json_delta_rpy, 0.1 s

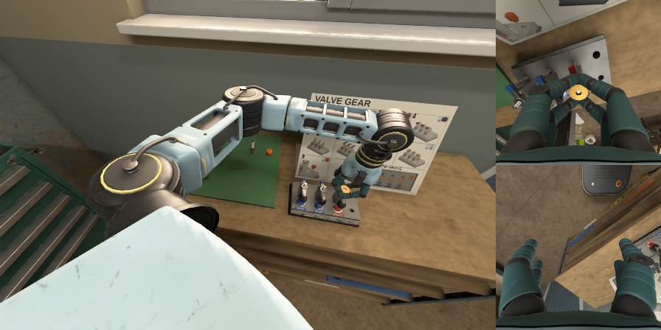R 376 -263 304, 0 0 -100, 0 100 0, 112, tips 19 -66 131, 19 66 131, -19 66 131, -19 -66 131. L 503 102 110, 0 0 -100, 38 -93 0, 0, tips 19 5 130, 19 -7 131, -19 -5 130, -19 7 130. Base. Head 51 50. Camera 102 60 566, 40 50 -77, 78 -63 0

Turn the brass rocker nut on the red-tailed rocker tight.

{"left": {"position": {"x": 0.7, "y": -0.5, "z": -0.1}, "rotation": {"roll": 0.0, "pitch": -0.1, "yaw": -12.9}}}
